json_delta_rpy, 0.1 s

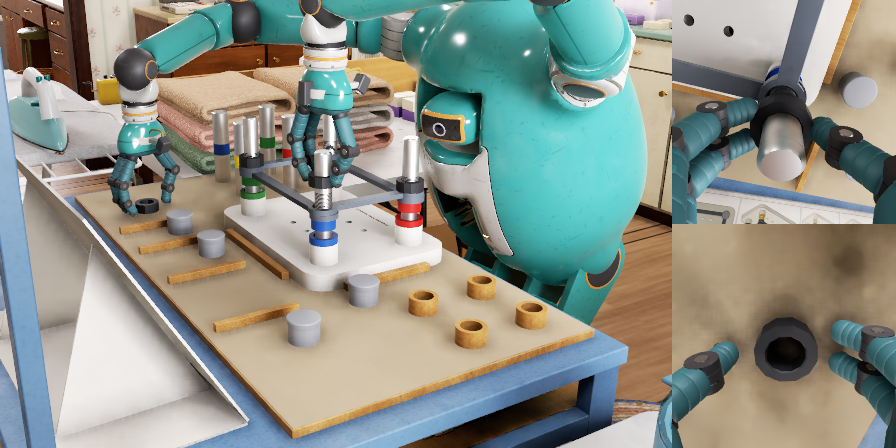R 586 -288 31, 0 1 -100, 96 27 0, 60, tips 0 -39 145, 12 38 147, -12 38 146. L 457 124 172, 2 0 -100, -20 98 -1, 33, tips 0 25 145, 12 -24 146, -12 -25 146. Base. Camera 1012 1100 516, -47 -81 -35, -86 51 0

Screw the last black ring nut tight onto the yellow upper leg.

{"left": {"position": {"x": 0.0, "y": -0.1, "z": -7.6}, "grip": 0.14}}
